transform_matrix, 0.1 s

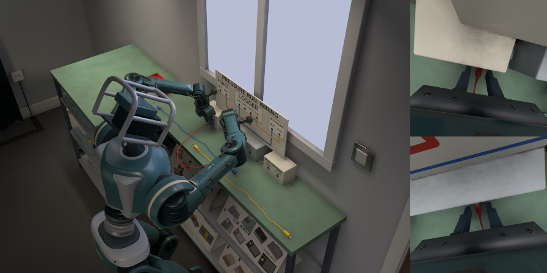R 568 91 43, 26 0 -96, 2 -100 1, 34. L 570 329 44, 26 -1 -96, 0 -100 1, 34. Base. Camera -382 -1109 1371, 42 65 -64, 83 -56 -3
right matrix: 0.965 0.016 0.263 0.568 0.017 -1.000 -0.004 0.091 0.263 0.008 -0.965 0.043; gripper: 0.034
left matrix: 0.965 -0.001 0.264 0.570 0.003 -1.000 -0.014 0.329 0.264 0.015 -0.964 0.044; gripper: 0.034
base: 0.000 0.000 0.000

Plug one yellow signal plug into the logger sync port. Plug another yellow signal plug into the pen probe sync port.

right matrix: 0.965 0.015 0.263 0.567 0.017 -1.000 -0.004 0.092 0.263 0.008 -0.965 0.045
left matrix: 0.965 -0.001 0.263 0.568 0.003 -1.000 -0.014 0.329 0.263 0.015 -0.965 0.046
